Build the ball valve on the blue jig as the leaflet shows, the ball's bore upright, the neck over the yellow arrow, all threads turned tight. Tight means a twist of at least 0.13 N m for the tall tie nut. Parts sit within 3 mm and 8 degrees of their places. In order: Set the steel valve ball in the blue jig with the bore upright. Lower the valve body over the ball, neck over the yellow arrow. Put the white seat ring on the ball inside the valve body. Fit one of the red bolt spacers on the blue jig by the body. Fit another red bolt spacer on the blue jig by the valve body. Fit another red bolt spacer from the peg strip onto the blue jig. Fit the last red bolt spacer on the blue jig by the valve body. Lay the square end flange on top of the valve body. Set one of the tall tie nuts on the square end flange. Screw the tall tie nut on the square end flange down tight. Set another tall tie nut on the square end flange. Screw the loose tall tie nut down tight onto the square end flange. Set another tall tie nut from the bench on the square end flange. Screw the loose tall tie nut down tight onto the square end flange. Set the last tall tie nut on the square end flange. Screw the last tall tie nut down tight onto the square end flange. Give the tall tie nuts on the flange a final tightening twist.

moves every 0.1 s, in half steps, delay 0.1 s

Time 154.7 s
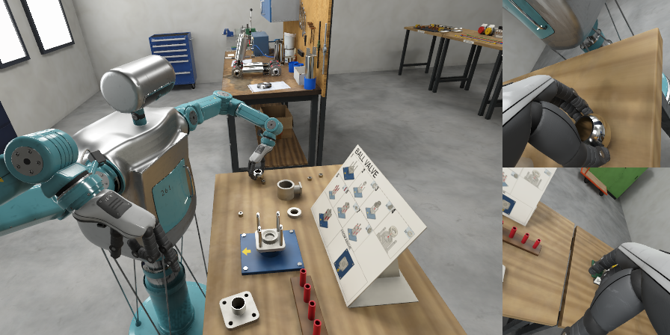C530 R450591341500600500595500469071t515488623i515605624m506543574e362576344 L498675541500600500567500575044t515483624i522424625m504424625e460608592

Lm500507499
hold
hold
hold
hold
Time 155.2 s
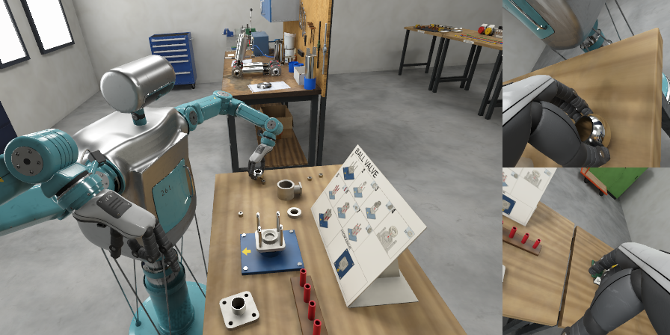C530 R450591341500600500595500469071t515488623i515605624m506543574e362576344 L498675541500600500567500575044t515483624i521425625m504424625e460608592

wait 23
Lt500483497
hold
hold
hold
hold
hold
L500480492500496500500
L500462479500492500500
L503444451500488500500
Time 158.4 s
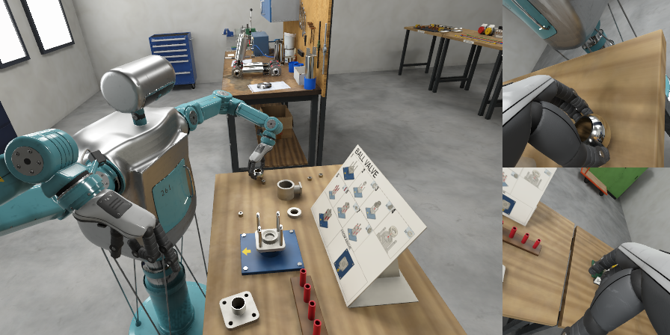C530 R450591341500600500595500469071t515488623i515605624m506543574e362576344 L498673540500600500565500576044t515483624i521425625m504424625e460607592

L505436422500482500500
L506438403500480500500
L508444394500478500500
L507450390498478501500
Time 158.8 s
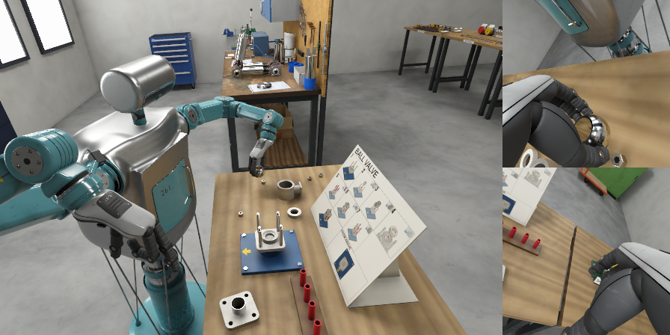C530 R450591341500600500595500469071t515488623i515605624m506543574e362576344 L499662526500600501557499582044t515483624i521425625m504424625e463612590

L506454388498478501500
L506456386498476501500
L508460386500476500500
L506462386500478500500
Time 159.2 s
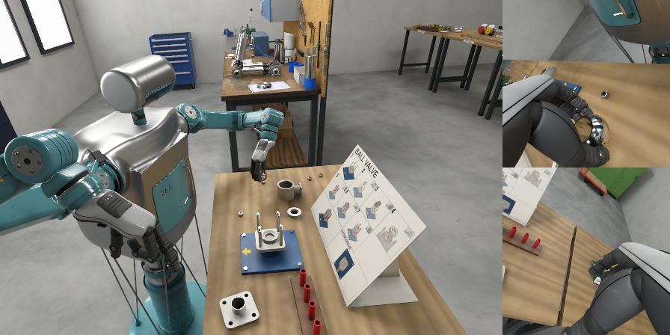C530 R450591341500600500595500469071t515488623i515605624m506543574e362576344 L501651499500600500540500591044t515483624i521425625m504424625e476625577

L506464386498478501500
L507464384498476501500
L507466384498476501500
L507468384498478499500
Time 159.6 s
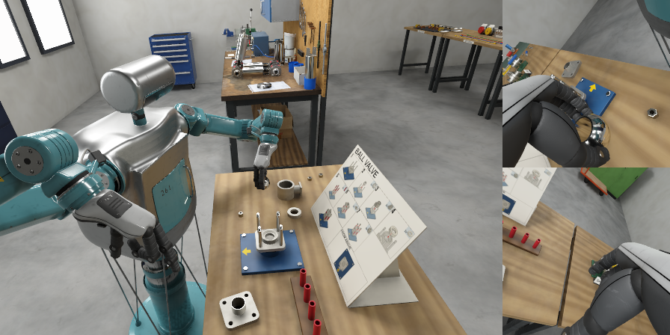C530 R450591341500600500595500469071t515488623i515605624m506543574e362576344 L502644475500600501525499597044t515483624i521425625m504424625e489630558

L507472384498478499500
L507474384498478501500
L507478384500478500500
L507484384500478500500
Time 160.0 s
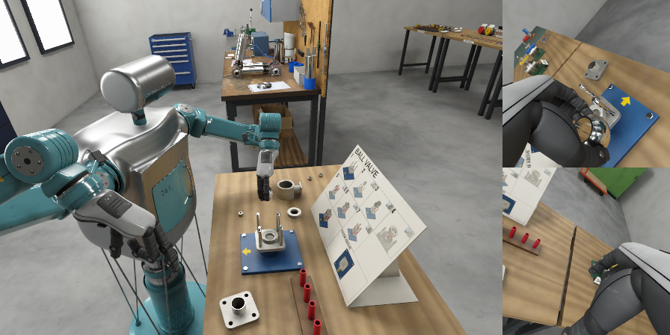C530 R450591341500600500595500469071t515488623i515605624m506543574e362576344 L504638450500600501509500600044t515483624i521425625m504424625e499628536

L507492392498478499500
L507506419498482499500
L504514449498488501500
L504512476498494501500
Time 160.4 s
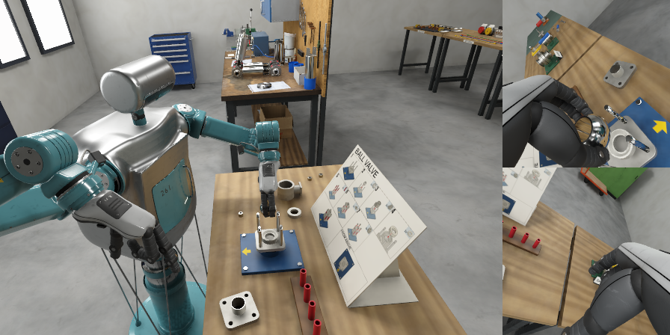C530 R450592341500600500595500469071t515488623i515605624m506543574e362576344 L505637430500600501496499600044t515483624i521424625m504424625e501624517

hold
hold
hold
hold
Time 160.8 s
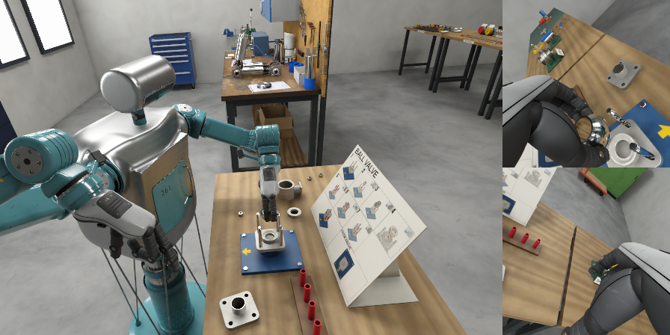C530 R450591341500600500595500469071t515488623i515605624m506543574e362576344 L505639428500600500494500600044t515483624i521425625m504424625e500625514

hold
hold
hold
hold
hold
hold
hold
hold
hold
hold
Lm501507498
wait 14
Lt502484498
hold
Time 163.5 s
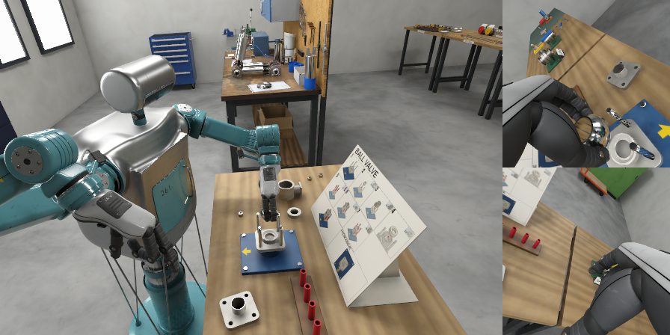C530 R450591341500600500595500469071t515488623i515605624m506543574e362576344 L505639428500600500494500600044t515483624i521425625m504424625e500625515

hold
hold
hold
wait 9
L500512500
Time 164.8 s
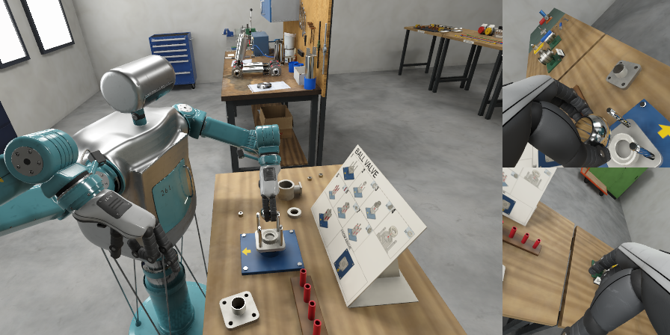C530 R450591341500600500595500469071t515488623i515605624m506543574e362576344 L505639428500600500494500600044t516484625i521425625m504424625e500625515

L501530502
L501552502
L501564502t500483497
L500562500
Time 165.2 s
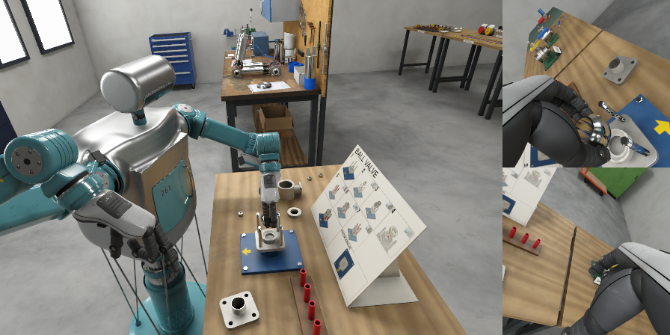C530 R450591341500600500595500469071t515488623i515605624m506543574e362576344 L505647428500600500494500600044t516484625i521425625m504424625e499628516

L500552500
L500536500
L498522501
hold
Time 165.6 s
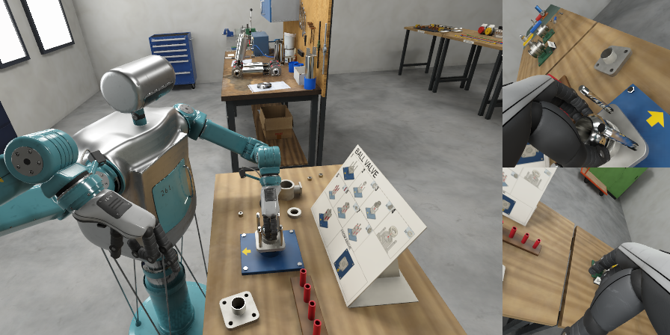C530 R450591341500600500595500469071t515488623i515605624m506543574e362576344 L505656428500600500494500600044t515484625i521425625m504424625e496634518

L500500500
hold
hold
hold
hold
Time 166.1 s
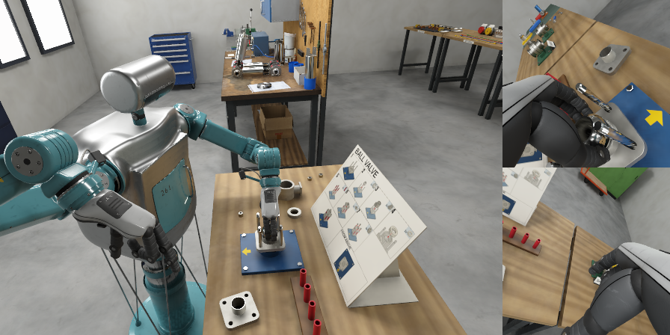C530 R450591341500600500595500469071t515488623i515605624m506543574e362576344 L505658428500600500494500600044t515484625i521425625m504424625e496635519

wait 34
L500500500t501487498i499508499m501505498
Lt500496500i500503500m500502500
Lt500501500i500499500m500499500
Lt500501500i500499500m500499500
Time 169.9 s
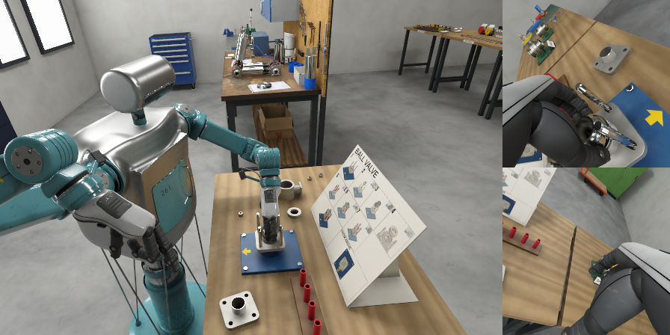C530 R450591341500600500595500469071t515488623i515605624m506543574e362576344 L505658428500600500494500600046t515484625i521424625m504424625e496635519

Lt500502500i500498500m500498500
Lt500502500i500498500m500498500
Lt500505500i500495500m500495500
Lt500506500i500494500m500493500
Lt500504500i500495500
hold
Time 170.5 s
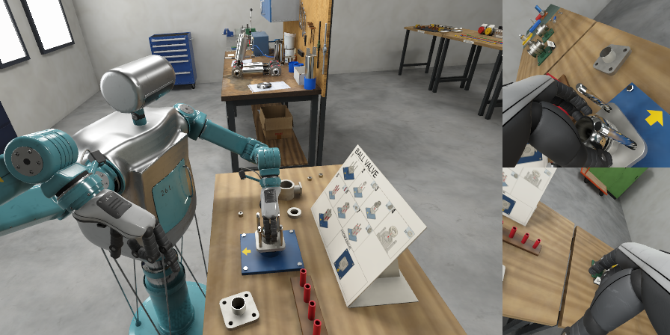C530 R450591341500600500595500469071t515488623i515605624m506543574e362576344 L505658428500600500494500600057t515490625i521418625m504418625e496635519

L500498500
L500482500
L500460500
L500438500
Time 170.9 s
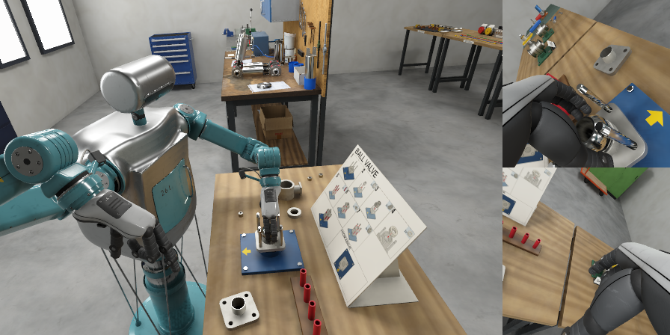C530 R450591341500600500595500469071t515488623i515605624m506543574e362576344 L505656428500600500494500600061t515491625i521416625m504415625e496634518

L498426501500502500500t500503500i500496500m500497500
L501436510500506500500t500509500i500491500m500491500
L507458525500514500500i500491500
L516478556500532500500
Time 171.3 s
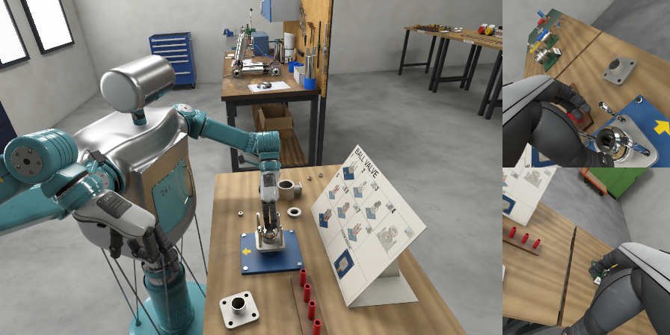C530 R450591341500600500595500469071t515488623i515605624m506543574e362576344 L505643429500600500496500600068t515495625i521412625m504411625e499627516

L524492585500548500500
L530498608502558499500m500499500
L531502618502566499500
L532504622501570502500
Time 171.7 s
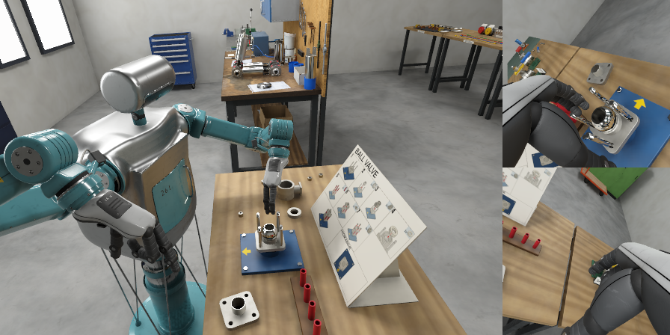C530 R450591341500600500595500469071t515488623i515605624m506543574e362576343 L509640442501600500521500598079t515500625i521406625m504406625e500626527

L532508624501570502500e499482550
L534512623502568499500e503462555
L534516621502568499500e503444557
L532520622502570501500e502438551
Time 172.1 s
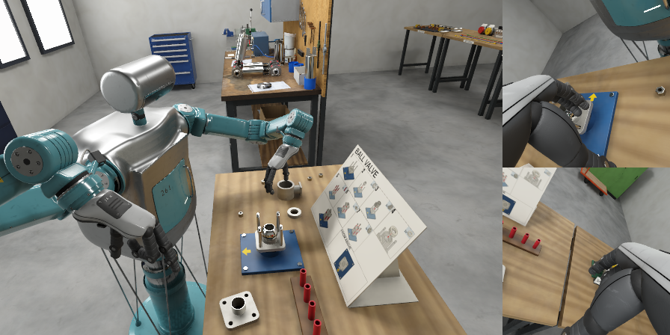C530 R450591341500600500595500469071t515488623i515605624m506543574e362576343 L517641471501600499570500571080t515501625i521406625m504406625e500622539

L531524620502568501500e500442544
L531534612502566499500e497452534
L528544600502560499500e496466524
L517546570502548499500e499480511
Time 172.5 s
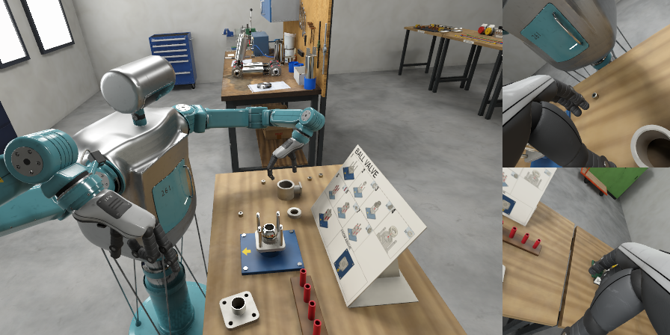C530 R450592341500600500595500469071t515488623i515605624m506543574e362576344 L523646496500600499596500529080t515501625i521406625m504406625e500610549

L509540539502532499500e501490502
L504524515502516499500e501496498
L501510504502506499500
hold
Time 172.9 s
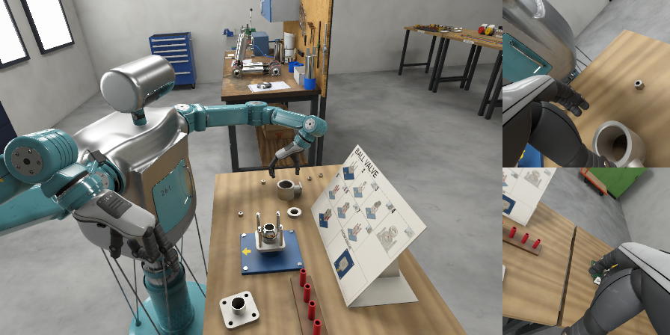C530 R450591341500600500595500469071t515488623i515605624m506543574e362576344 L526654506500600499600500505080t515501625i521406625m504406625e500607550

hold
hold
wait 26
L502502499
L502512499e500496500
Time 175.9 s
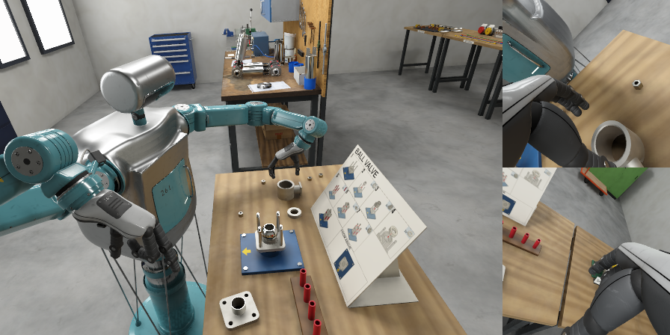C530 R450591341500600500595500469071t515488623i515605624m506543574e362576343 L526654506500600500600500504080t515501625i521406625m504406625e500607550

L502526499t500499500i500503500m500503500e503492497
L504540499t500497500i500505500m500505500e503496495
L504550499i500505500m500505500e502504493
L502544499t500497500i500504500m500505500e502508493
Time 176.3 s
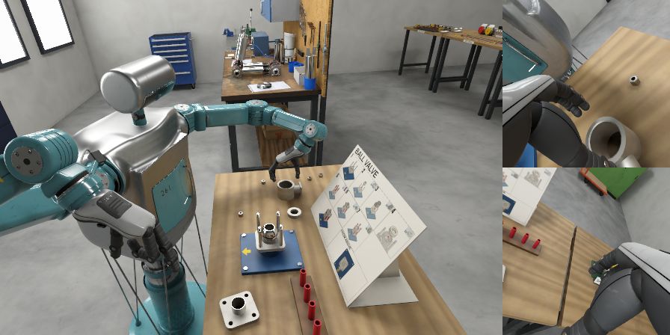C530 R450591341500600500595500469071t515488623i515605624m506543574e362576344 L526659506500600500600500504076t515499625i521409625m504408625e500606549

L500530500t500497500i500503500
L500516500
Lt500497500i500501500
Lt499500500i500502500
